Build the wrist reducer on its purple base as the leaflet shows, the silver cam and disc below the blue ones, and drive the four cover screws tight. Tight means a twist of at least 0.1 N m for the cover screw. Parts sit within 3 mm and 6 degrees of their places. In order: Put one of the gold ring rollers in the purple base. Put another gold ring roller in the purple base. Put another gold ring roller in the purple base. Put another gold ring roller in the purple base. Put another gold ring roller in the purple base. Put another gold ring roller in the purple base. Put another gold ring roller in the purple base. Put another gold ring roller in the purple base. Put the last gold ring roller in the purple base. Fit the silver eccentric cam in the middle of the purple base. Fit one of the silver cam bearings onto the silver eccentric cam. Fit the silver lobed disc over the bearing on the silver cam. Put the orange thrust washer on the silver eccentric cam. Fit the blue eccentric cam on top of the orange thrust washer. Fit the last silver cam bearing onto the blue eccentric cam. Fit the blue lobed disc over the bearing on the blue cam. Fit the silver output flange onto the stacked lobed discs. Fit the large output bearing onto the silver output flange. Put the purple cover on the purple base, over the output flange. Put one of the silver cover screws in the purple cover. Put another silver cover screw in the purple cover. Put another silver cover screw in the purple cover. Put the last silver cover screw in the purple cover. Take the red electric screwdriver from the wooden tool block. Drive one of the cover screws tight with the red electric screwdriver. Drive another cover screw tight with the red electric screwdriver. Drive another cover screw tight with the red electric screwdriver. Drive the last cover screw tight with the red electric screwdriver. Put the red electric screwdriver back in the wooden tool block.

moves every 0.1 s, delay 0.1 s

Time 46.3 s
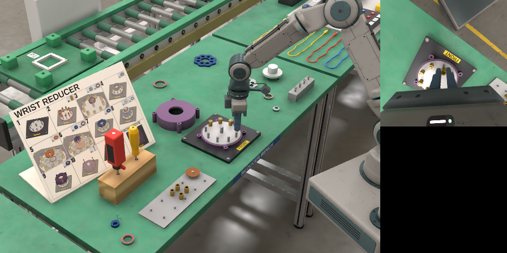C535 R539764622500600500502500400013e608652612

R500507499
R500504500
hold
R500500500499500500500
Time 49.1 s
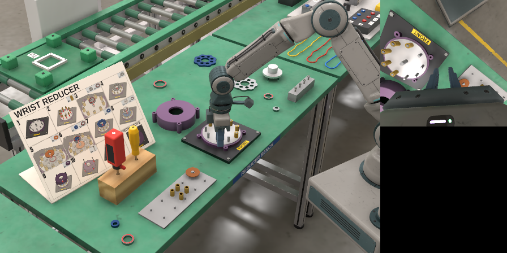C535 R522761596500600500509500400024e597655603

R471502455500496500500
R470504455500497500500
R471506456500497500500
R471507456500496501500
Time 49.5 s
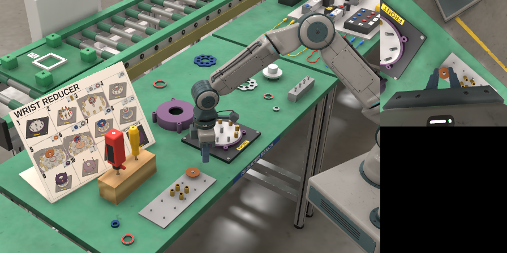C535 R510762577501600500514500401024e586660595

R473509458500496501500e475522482
R476511462500497500500
R483513474500498500500
R490511485
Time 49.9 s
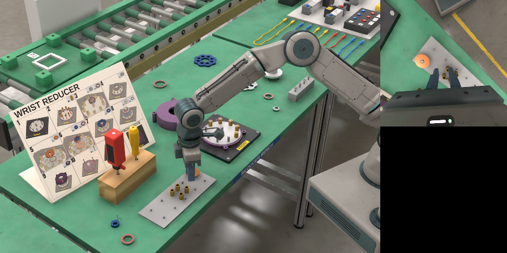C535 R499766561501600500519500402024e576669587

R496506494
hold
R500500500
hold
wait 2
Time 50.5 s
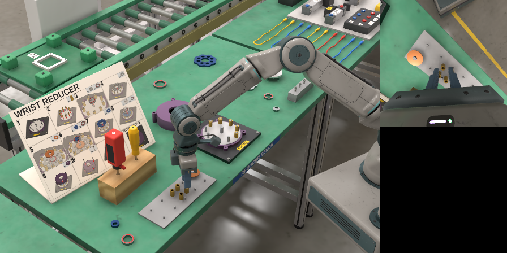C535 R498769558500600500520500402024e573672584

R500503501
R500507501
R501511501
R501513501
R500512501
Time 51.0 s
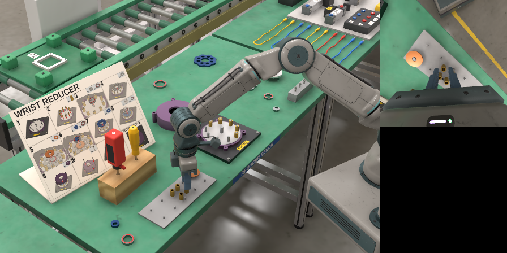C535 R498771558500600500520500402024e572674584

R500509500
R500505500
hold
hold
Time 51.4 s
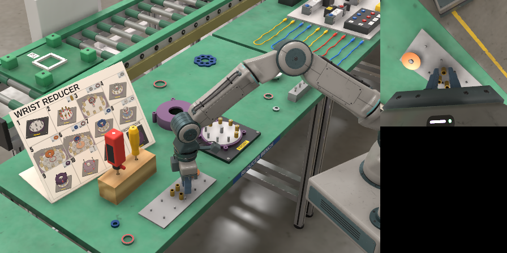C535 R498775558500600500520500402024e571675584

R500499500500500500476
hold
hold
hold
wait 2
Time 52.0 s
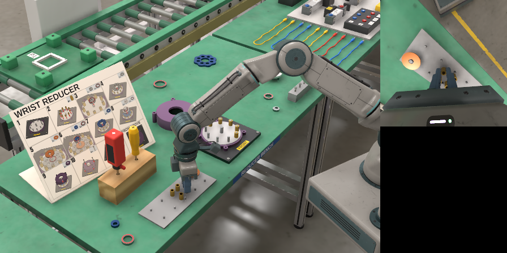C535 R498775559500600500520500402013e571675584

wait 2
R500493500
R501485502
R503477513
R506475526
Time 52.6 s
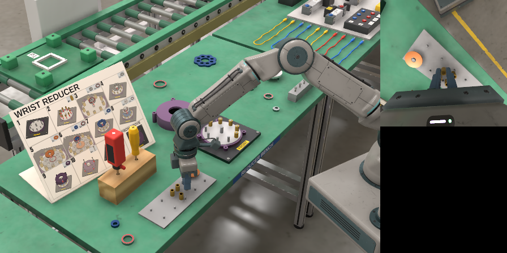C535 R498771559500600500520500402013e572674584

R508478539
R511483546
R512487550
R512490552
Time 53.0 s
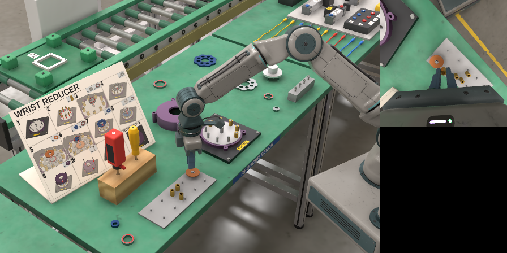C535 R501763576500600500520500402013e578668592

R511492552500500500500
R511493552
R511494552
R512496552
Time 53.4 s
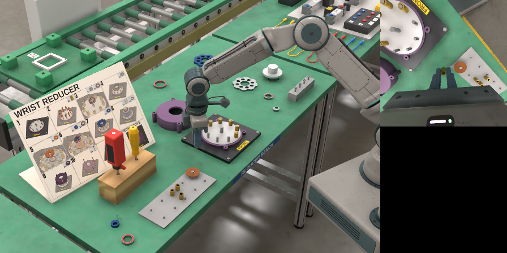C535 R506760597500600500520500402013e585665601

R512498552
R511500552e512506525
R511504549
R510507544
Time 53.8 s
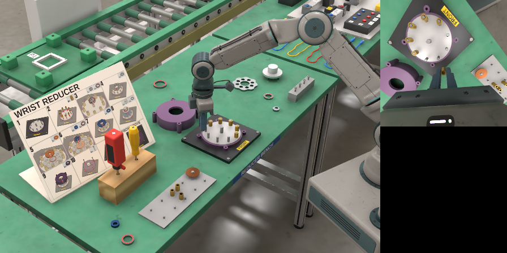C535 R510759619500600500520500402013e590666611

R507509530
R503510516
R501507506
hold
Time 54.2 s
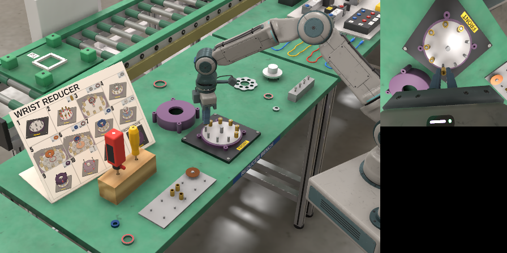C535 R513763630500600500520500402013e592669617

hold
R500500500
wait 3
R500503500
R500506500
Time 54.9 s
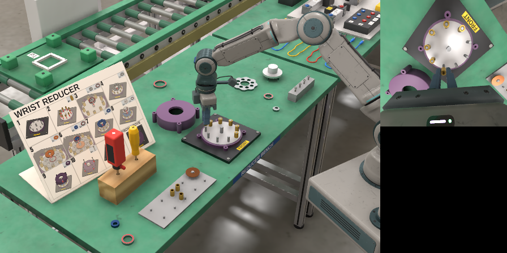C535 R513763630500600500520500402013e592669617

R500508500
R500507500
hold
hold
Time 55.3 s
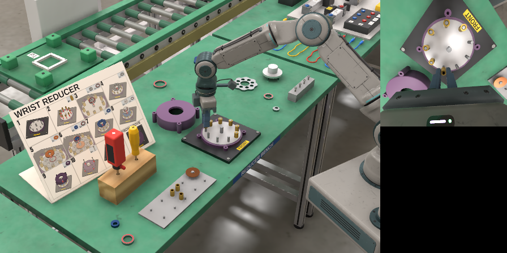C535 R513766630500600500520500402013e591670618

R500500500
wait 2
R500502500
R500504500
R500507500
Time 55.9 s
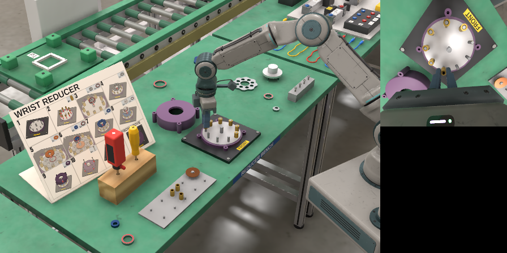C535 R513767630500600500520500402013e591671618

R500508500
R499508500
R499506500
hold
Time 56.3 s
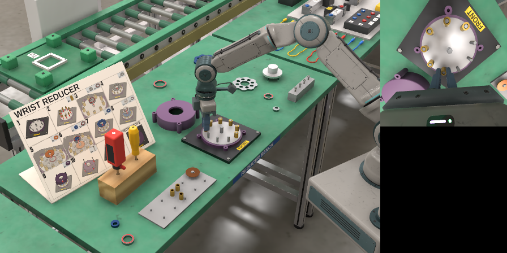C535 R513770630500600500520500402013e590672618

R499501500500500500510
R499501500500500500508
hold
R500499500
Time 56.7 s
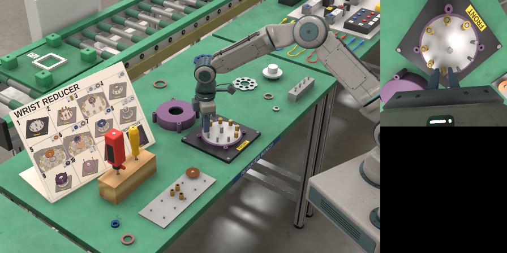C535 R512771630501600500520500402021e590673618

R501498500
R500491500
R499485496500499500503
R494484480500497500500
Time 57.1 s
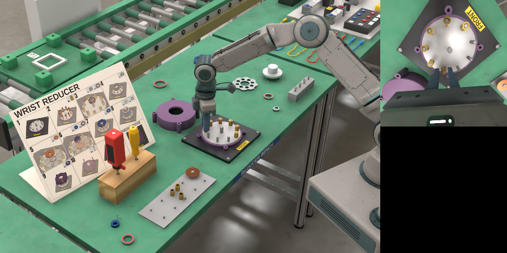C535 R512768630500600500520500402021e590672618

R488489462500495500500
R483494450500493500500
R483497446500492500500
R483499446500492500500
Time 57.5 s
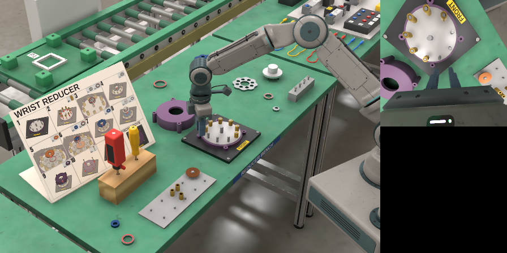C535 R507764614500600500528500404024e588669612

R483500445500492500500
R482501445500492500500
R483502446500492500500
R483503446499492500500
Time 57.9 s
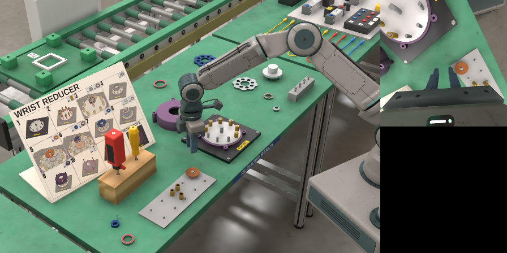C535 R500764591500600500538500408024e581670602

R483504446499492500500e482513478
R483506448500493501500e481514477
R485507452500493501500
R489507464500495500500
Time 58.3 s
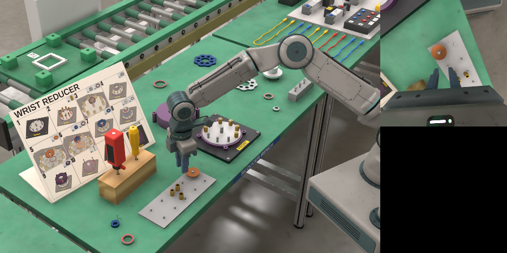C535 R493766569500600500548500412024e573675592

R493507478500497500500
R496504491
hold
R500500500
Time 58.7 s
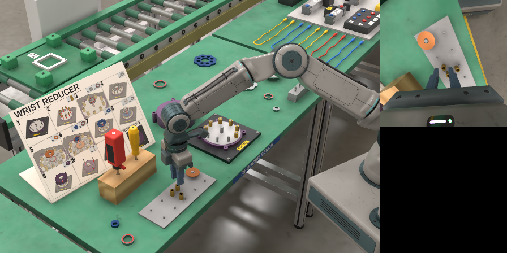C535 R491769561500600500552500414024e569679586

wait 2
R501503500
R501506500
R500511500
R500513500
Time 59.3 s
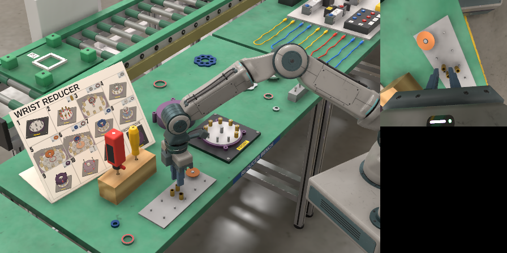C535 R491770561500600500552500414024e569680586

R500512500
R501509500
hold
R500502500
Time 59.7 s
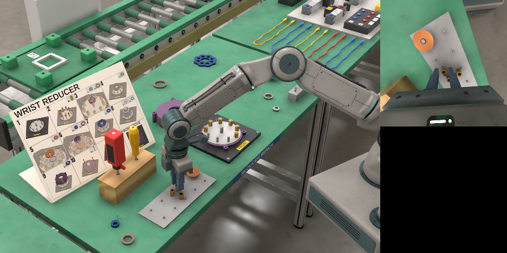C535 R491775561500600500552500414024e568682586

R500500500
R500500500500499500476
hold
hold
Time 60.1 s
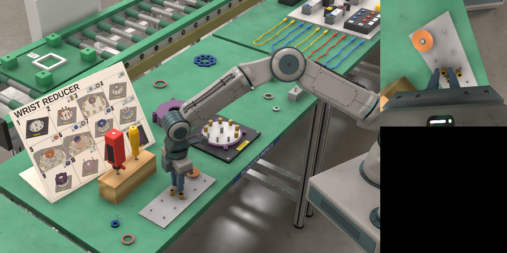C535 R491775561500600500552500415013e567682586

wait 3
R500492500
R502484502
R511479514
R521480527
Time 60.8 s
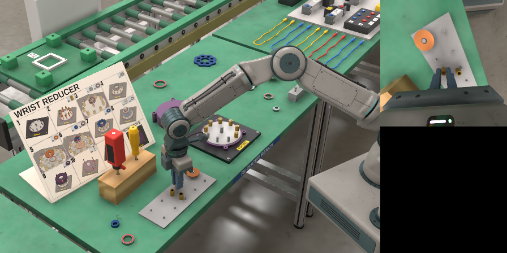C535 R491772561500600500552500415013e568680586

R528482538
R532486542
R534490544
R534492545e531480527
